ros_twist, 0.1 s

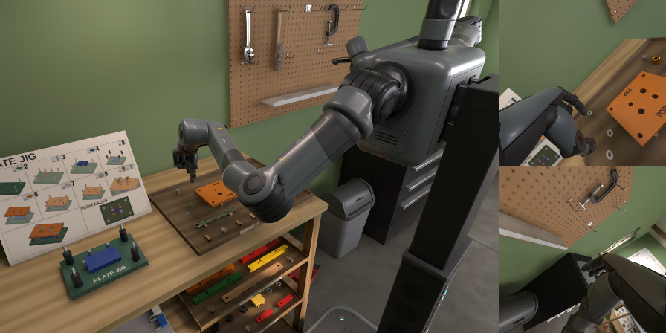R 474 -470 356, -5 -36 -93, 49 -82 29, 96, tips 17 -13 122, 29 106 123, 6 107 125, -18 107 121. L 579 364 148, 0 4 -100, -97 22 1, 28, tips 17 -16 124, 26 -76 125, 6 -44 75, -13 -40 67. Base. Camera -226 828 687, 64 -59 -49, -67 -74 1

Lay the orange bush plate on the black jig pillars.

right_twist: {linear: {x: 0.000, y: 0.000, z: 0.000}, angular: {x: 0.00, y: 0.00, z: 0.00}}
right_gripper: {position: 0.096}
right_thumb: {thumb_x: 0.000, thumb_y: 0.000, thumb_z: 0.000}
right_index: {index_x: 0.000, index_y: 0.000, index_z: 0.000}
right_middle: {middle_x: 0.000, middle_y: 0.000, middle_z: 0.000}
right_ring: {ring_x: 0.000, ring_y: 0.000, ring_z: 0.000}
left_twist: {linear: {x: 0.007, y: -0.211, z: -0.088}, angular: {x: -0.06, y: 0.01, z: -0.67}}
left_gripper: {position: 0.029}
left_thumb: {thumb_x: 0.000, thumb_y: 0.000, thumb_z: 0.000}
left_index: {index_x: 0.000, index_y: 0.000, index_z: 0.000}
left_middle: {middle_x: 0.000, middle_y: 0.000, middle_z: 0.000}
left_ring: {ring_x: 0.000, ring_y: 0.000, ring_z: 0.000}
cmd_vel: {linear: {x: 0.000, y: 0.000}, angular: {z: 0.00}}
